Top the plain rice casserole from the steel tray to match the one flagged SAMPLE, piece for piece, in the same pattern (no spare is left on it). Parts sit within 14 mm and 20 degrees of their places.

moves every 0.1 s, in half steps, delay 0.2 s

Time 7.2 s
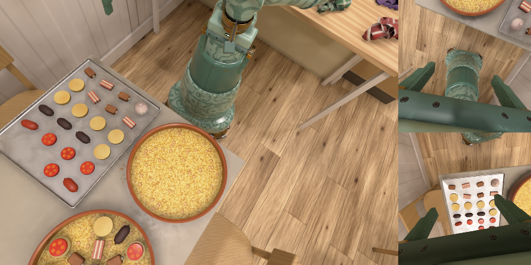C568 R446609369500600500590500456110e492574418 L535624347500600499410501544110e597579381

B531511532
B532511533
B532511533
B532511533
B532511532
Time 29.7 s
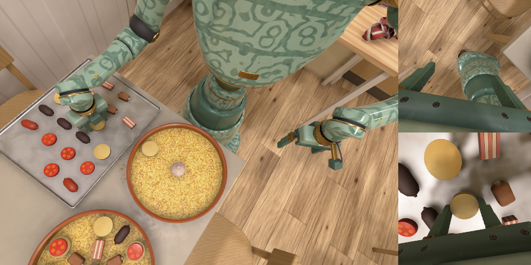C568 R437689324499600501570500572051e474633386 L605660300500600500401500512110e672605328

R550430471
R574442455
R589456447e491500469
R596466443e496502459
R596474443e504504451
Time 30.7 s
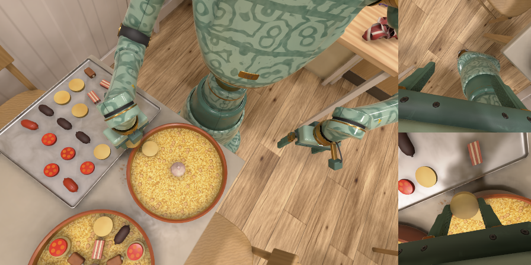C568 R476668301499600500570500572051e472633369 L605660300500600500401500512110e672605328

R598490442e544498431
R598492442e551496433
R598494442e562494436
R600496444e574492439
R600500444e584486444
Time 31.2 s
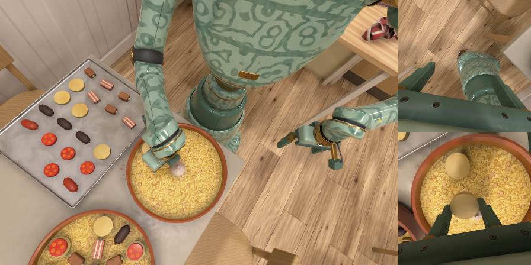C568 R502666285500600501570500572051e485632351 L605660300500600500401500512110e672605328

R598504442498500501500e591482448
R598508442e595476453
R587520449e589474463
R571532458e571474471
R545528476e539482484
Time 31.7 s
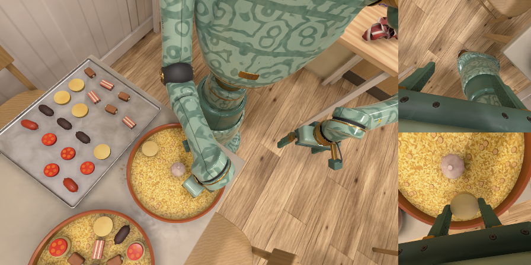C568 R527669270499600501570500571051e507627337 L606660300500600500401500512110e672605328

R518512491e513494494
hold
hold
hold
hold
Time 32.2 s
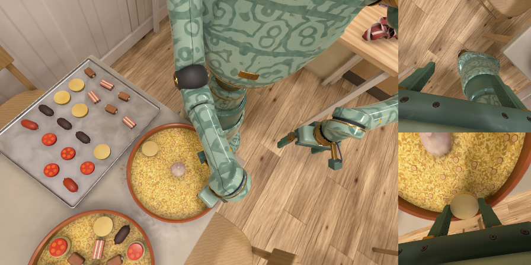C568 R533672267499600500570500571051e512624335 L605660300500600500401500512110e672605328

R499522504e497504505
R500542506e495504506
R499544504e497504505
R500530500499500498500
R500514500
hold
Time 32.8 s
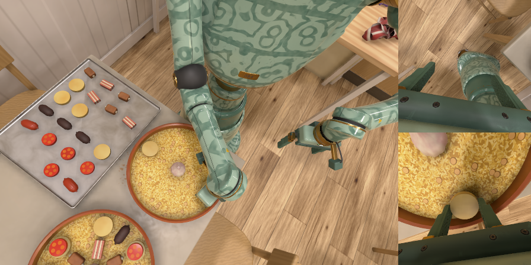C568 R533679267500600500570500571051e512625336 L605660300500600500401500512110e672604328

R501500502
hold
R500500500500500500516
hold
hold
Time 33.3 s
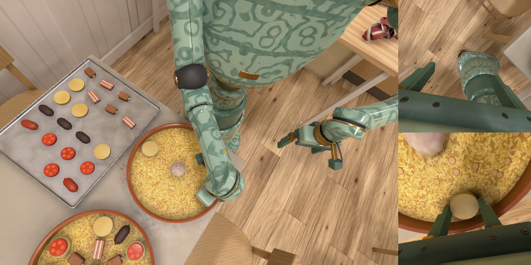C568 R533681267500600500570500571051e512625336 L605660300500600500401500512110e672605328

hold
R501496502
R500480500
R492462502500498500500
R465446510500492500500
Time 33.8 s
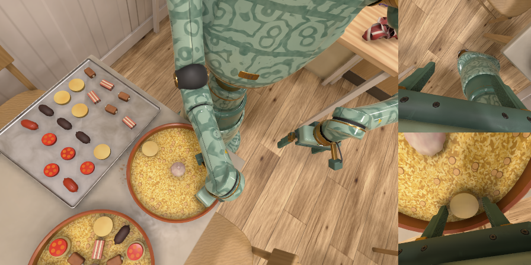C568 R533681267500600500570499571067e512625336 L605660300500600500401500512110e672605328

R436442523500484500500e423514508
R413454532500480500500e401516517
R401472537500478500500e397512524
R395484539502478499500e401508531
R392488538502478501500e406502534
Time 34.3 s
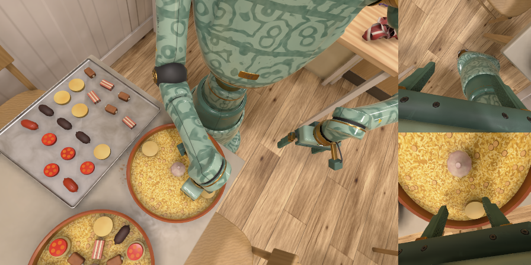C568 R516668273500600499560501580067e493628340 L605660300500600500401500512110e672605328

R392494538502478501500e413500538
R392498538502478499500e430500546
R393502540502480499500e446502551
R393506540500480500500e461504553
R392512538501478502500e471506550
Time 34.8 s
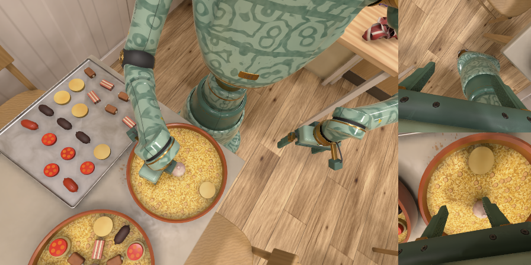C568 R491666282500600500544500590067e475629349 L605660300500600500401500512110e672605328

R394516537501478502500e486506546
R396520537501480502500e501508539
R396526537500480500500e511510532
R400538536501480502500e523514520
R408548533501480502500e531514507
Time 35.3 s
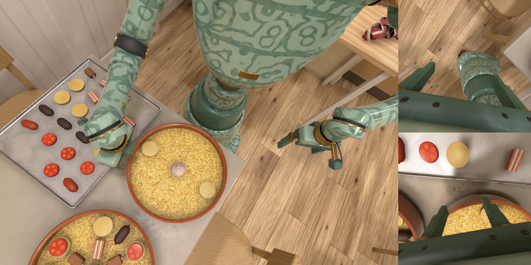C568 R460670293501600499524500597067e470631363 L605660300500600500401500512110e672604328

R429560527501478502500e543514496
R453562518501480502500e546510487
R479542508501488502500e532506489
R495516504
hold
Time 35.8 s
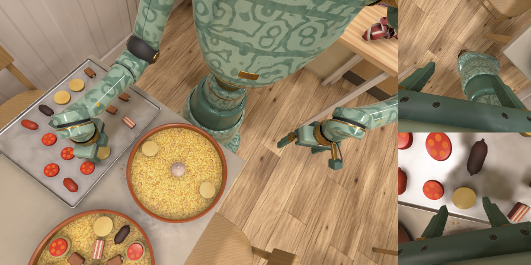C568 R444684299501600500508500600067e479634362 L605660300500600500401500512110e672604328

R502500499
hold
hold
hold
hold
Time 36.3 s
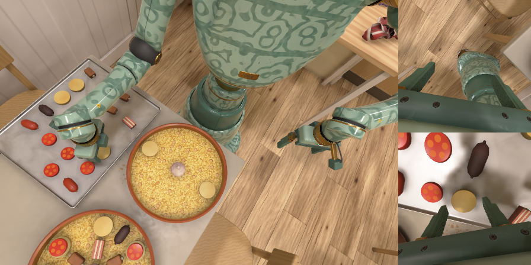C568 R444684299500600500508500600067e479634362 L605660300500600500401500512110e672604328

hold
R503514497
R505530494
R503532495
R500522500
R501512502
hold
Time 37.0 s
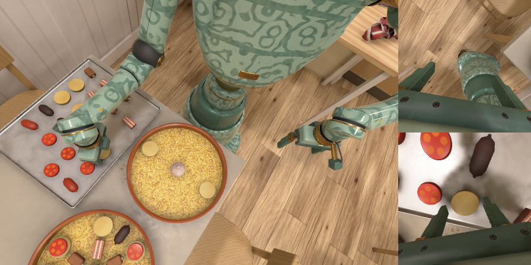C568 R445689298500600500508500600067e482634360 L605660300500600500401500512110e672605328

hold
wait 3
R499498502
hold
hold
hold
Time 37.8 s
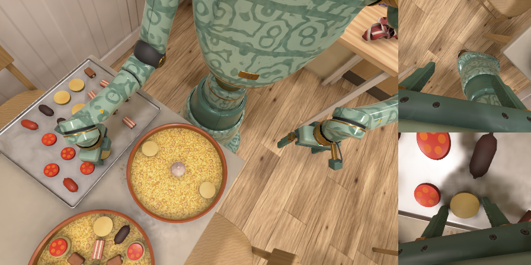C568 R445690299500600500508500600067e482634360 L605660300500600500401500512110e672605328

R498500501500500500482
hold
hold
hold
R502488499
R502468499500500500497
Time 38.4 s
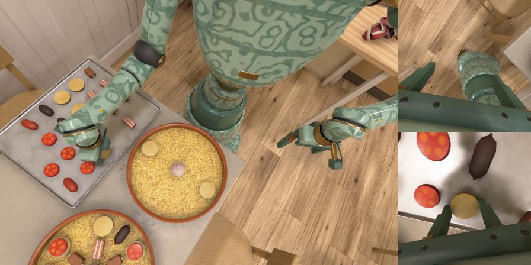C568 R444690299500600500508500600051e482634360 L605660300500600500401500512110e672605328

R510444493500494500500
R528424481500488500500e468492503
R550422464500482500500e466490491
R569434451500480500500e478488473
R583450440499480498500e494488458
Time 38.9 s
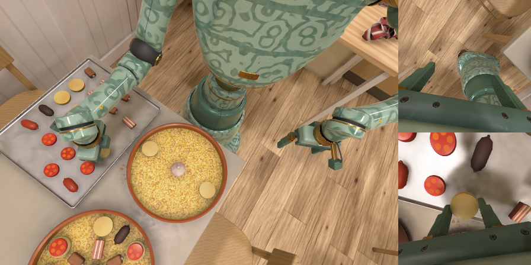C568 R448677296499600500502500600051e477633361 L605660300500600500401500512110e672605328

R588462437499482498500
R592476436501482498500
R592488436500480500500
R583506442500480500500
R566528454500480500500
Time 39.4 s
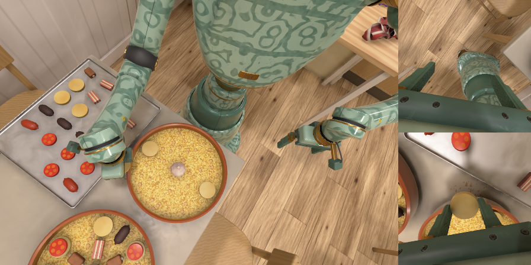C568 R470668280500600500485500599051e481630347 L605660300500600500401500512110e672605328

R543532471499484498500
R519518488
hold
R500498500498500501500
hold
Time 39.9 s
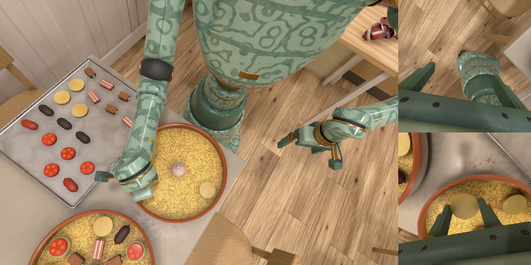C568 R482673271500600501472499596051e489629342 L605660300500600500401500512110e672605328

R500510500e501502502
R499530498e509502504
R499540498498500501500
R499534498
R500522500
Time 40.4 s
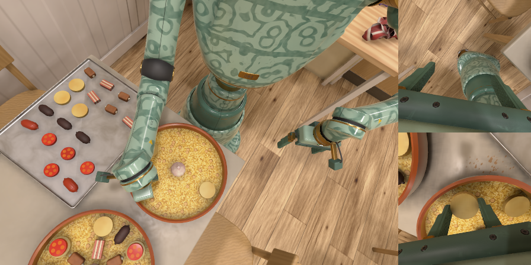C568 R482675271500600500472500596051e490629342 L605660300500600500401500512110e672605328

hold
R499502502
hold
hold
R500500500500500500516
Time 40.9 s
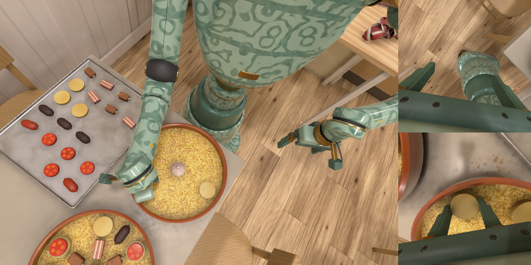C568 R482681271500600499472501596051e493630342 L605660300500600500401500512110e672605328

hold
hold
hold
R500490500
R500474500
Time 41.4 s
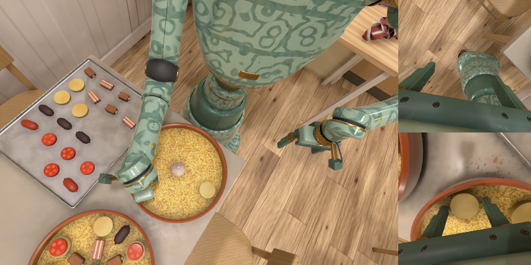C568 R482681271500600499472501596067e493630342 L605660300500600500401500512110e672605328

R486460515
R460450541500498500500
R438458564500494500500e424510554
R425476578502494499500
R418494584501494498500
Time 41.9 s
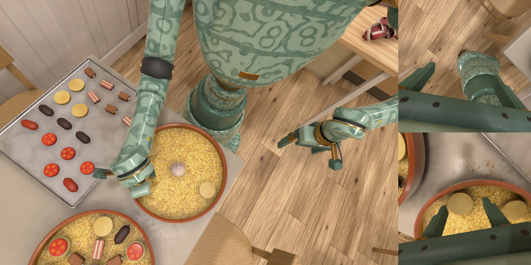C568 R477672276499600499471501596067e483631349 L606660300500600500401500512110e672605328

R418502584501494498500
R417508585502494499500
R417510585502494501500
R418514584502494499500e486502567
R420516584500494500500e504504557
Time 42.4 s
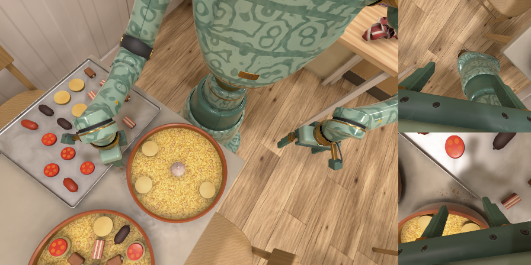C568 R456671298500600499466501594067e471632369 L605660300500600500401500512110e672605328

R420520584500494500500e521508544
R422522583e522508533
R422526581502496501500e523508520
R422530581502494501500e524508505
R428534575501494502500e526508490
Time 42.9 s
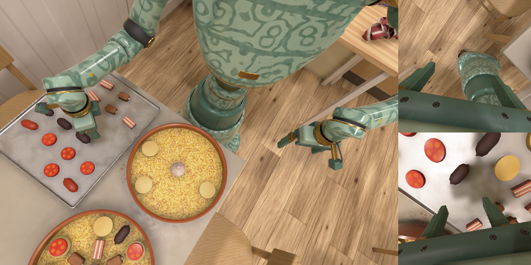C568 R437675318501600499462501592067e474634379 L605660300500600500401500512110e672605328

R440540566501494502500e519506486
R461534545e511502486
R483518520502498501500e505500490
R497504503
hold
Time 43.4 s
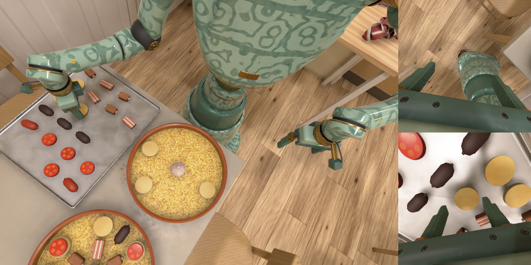C568 R420684336500600499457501590067e478635378 L605660300500600500401500512110e672604328

R500500500500500500500
R500500500
R502508499
R504522499
R504530499
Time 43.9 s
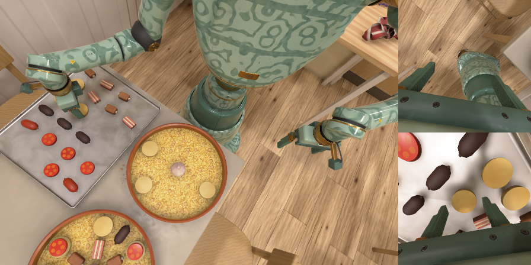C568 R419684336500600500457500590067e479635377 L605660300500600500401500512110e672604328

R502526499
R500516500
hold
hold
hold
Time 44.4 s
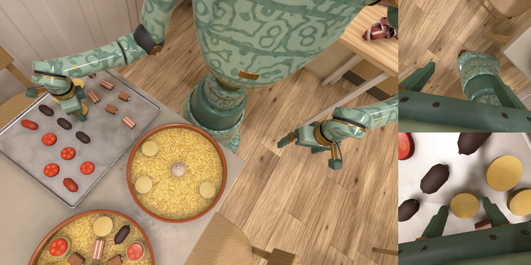C568 R420690336500600500457500590067e481636375 L605660300500600500401500512110e672604328

R500500500500500500482
hold
hold
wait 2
Re513504482
Re520504469
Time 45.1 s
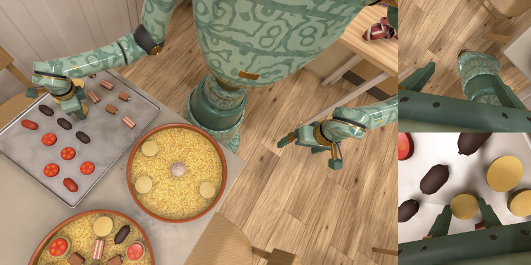C568 R420690336500600500457500590051e481636374 L605660300500600500401500512110e672604328

R502480499
R502456499
R523444493500496500500
R559448483500494500500
R587458470500492500500
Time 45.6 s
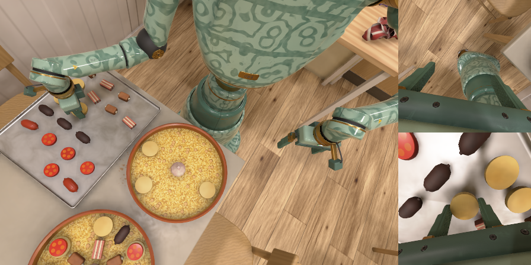C568 R420684336500600500457500590051e483636373 L605660300500600500401500512110e672605328

R601470466500492500500
R604478465499492498500
R604482465499492498500
R604486465501490498500e534500515
R606486463501490498500e531500512
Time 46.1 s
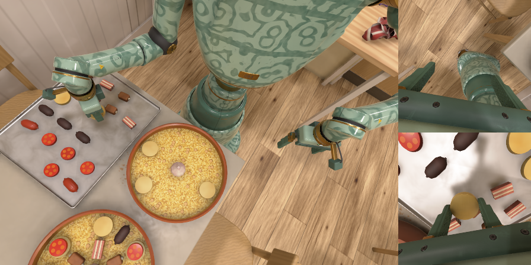C568 R444675328499600500450500587051e495638378 L605660300500600500401500512110e672605328

R604488465499492498500e535500504
R604488465499492498500e530500504
R604488465499490498500e516500504
R604490465499490498500e506500500
R604492465500492500500e502500493
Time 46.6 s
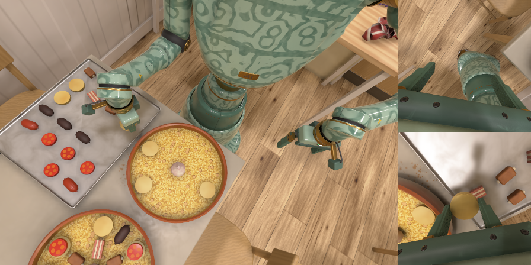C568 R469672319499600500444500583051e501638380 L605660300500600500401500512110e672605328

R602492464500492500500e502500485
R604494463499490498500e503500476
R604494465499490498500e506500471
R604494465499492498500e510498464
R604496465499492498500e509496458
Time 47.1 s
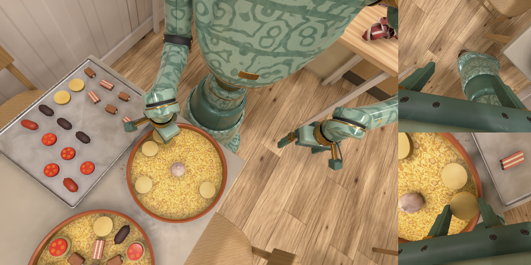C568 R496670309499600500437500578051e503638377 L605660300500600500401500512110e672605328

R604500463499492498500e504496451
R604502463500490500500e503494445
R595508468500490500500e508492448
R579516473499492498500e515490458
R551514483499494498500e514494475
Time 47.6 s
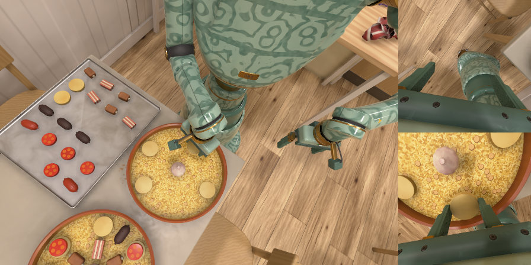C568 R526670299499600500431499572051e505636363 L605660300500600500401500512110e672604328

R522506491e508498491
hold
hold
R499520502499500498500e498502509
R499538504e496502514
